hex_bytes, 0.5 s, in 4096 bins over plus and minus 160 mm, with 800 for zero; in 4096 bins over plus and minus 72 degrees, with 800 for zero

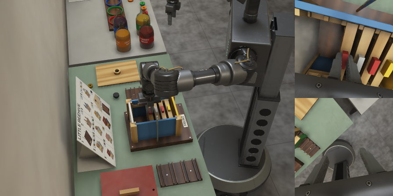R 103 1293 1825, 0 100 0, 34 0 94, 70. L -32 1465 1275, 0 100 0, 99 0 17, 11. Base. Camera 2382, -2 73 68, 100 3 0

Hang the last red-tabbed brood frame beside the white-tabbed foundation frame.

8008008008008008005DE8037F8809800800800C36800800800
